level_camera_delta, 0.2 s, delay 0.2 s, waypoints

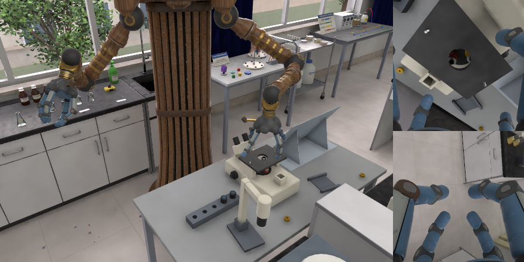R -593 604 1086, -19 71 -68, -98 -10 16, 50, tips 0 -35 179, 35 0 179, 0 35 179, -35 0 179. L 318 852 1233, -2 100 -2, -56 1 83, 153, tips 0 87 179, 136 0 166, 0 -86 179, -137 0 165. Base. Camera 1073, -1 52 85, 100 2 0

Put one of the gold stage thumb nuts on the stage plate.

R501500500501500500499t500500500i500500500m500500500r500500501 L500490500500501499499t500499499i510500491m500500500r491500493 B500500500
